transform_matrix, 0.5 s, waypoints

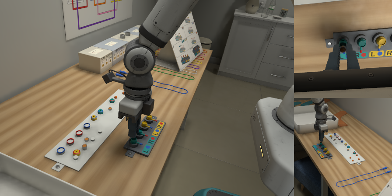R 511 143 59, 0 0 -100, -8 -100 0, 12. Base. Camera 375 597 464, 20 -83 -52, -95 -29 10
matrix: 0.996 -0.084 -0.004 0.511 -0.084 -0.996 0.001 0.143 -0.004 -0.001 -1.000 0.059; gripper: 0.012
base: 0.000 0.000 0.000

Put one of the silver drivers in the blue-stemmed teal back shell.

matrix: 0.997 -0.083 -0.004 0.512 -0.083 -0.997 0.001 0.143 -0.005 -0.001 -1.000 0.044; gripper: 0.009
